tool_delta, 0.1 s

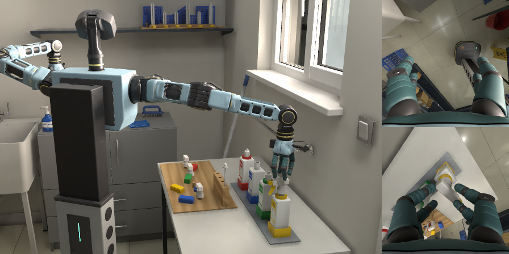R 332 586 1392, 0 100 0, -52 0 -86, 32, tips 19 -24 131, 19 24 131, -19 24 131, -19 -24 131. L -688 404 2079, 0 100 0, 95 0 -31, 112, tips 19 66 131, 19 -66 131, -19 -66 131, -19 66 131. Base. Camera 840, 0 28 96, 100 0 0

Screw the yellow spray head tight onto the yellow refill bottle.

R500500505500500438501t500499500i500500500m500500500r500499500 L500500500 B500500500
